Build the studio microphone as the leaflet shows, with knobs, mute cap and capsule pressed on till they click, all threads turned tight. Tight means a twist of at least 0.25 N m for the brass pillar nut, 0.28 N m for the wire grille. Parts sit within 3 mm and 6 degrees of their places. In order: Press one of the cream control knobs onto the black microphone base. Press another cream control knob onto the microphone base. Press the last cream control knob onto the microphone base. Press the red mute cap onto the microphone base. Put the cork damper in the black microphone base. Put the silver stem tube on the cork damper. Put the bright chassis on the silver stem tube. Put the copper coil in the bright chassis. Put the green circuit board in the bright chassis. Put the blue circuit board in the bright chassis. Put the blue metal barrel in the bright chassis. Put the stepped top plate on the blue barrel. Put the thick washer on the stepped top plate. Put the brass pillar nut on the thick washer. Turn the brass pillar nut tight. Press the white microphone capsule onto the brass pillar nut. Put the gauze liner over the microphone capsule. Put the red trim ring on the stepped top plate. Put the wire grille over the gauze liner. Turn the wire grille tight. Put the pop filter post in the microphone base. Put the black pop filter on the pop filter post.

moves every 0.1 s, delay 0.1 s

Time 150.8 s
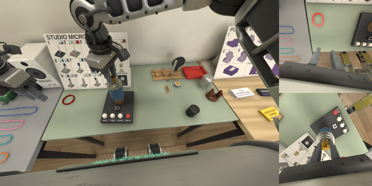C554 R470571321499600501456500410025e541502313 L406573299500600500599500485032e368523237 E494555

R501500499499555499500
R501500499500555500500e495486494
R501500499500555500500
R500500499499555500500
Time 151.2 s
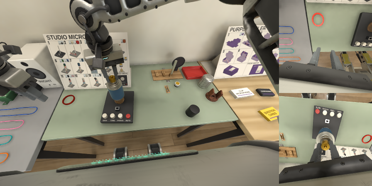C554 R470571321500600500408500462025e539497311 L406573299500600500599500485032e368523237 E494555

R500500499499555500500
R500500499500556499500
R500500499500556499500
R500500499499555500500
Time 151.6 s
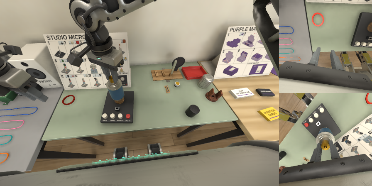C554 R470571321500600501415500553025e537492308 L406573299500600500599500485032e368523237 E494555

R500500499499555500500e491486488
R500500499500551500500
R500500499500532499500
hold
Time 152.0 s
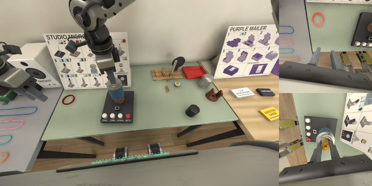C554 R470571321500600500469500595025e533486303 L406573299500600500599500485032e368523237 E494555

hold
R500500499500500500500
hold
hold
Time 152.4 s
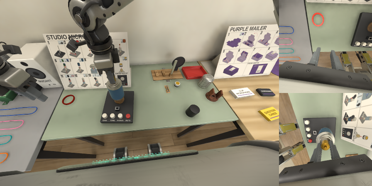C554 R470571321500600500480500598025e532485303 L406573299500600500599500485032e368523237 E494555

R500500499500499500510
R500500499500499500508
hold
hold
